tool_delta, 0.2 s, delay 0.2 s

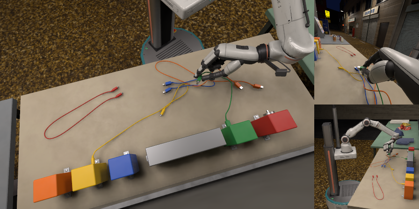R 179 578 317, -52 81 -27, -79 -35 50, 0, tips 34 73 169, 33 102 183, 9 61 105, -14 57 94, -30 55 84. Base. Camera 1510, -4 94 33, 100 4 0

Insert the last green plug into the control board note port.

R501500502500500500500t500505498i499492499m501500500r500500500l500500500 B476437500
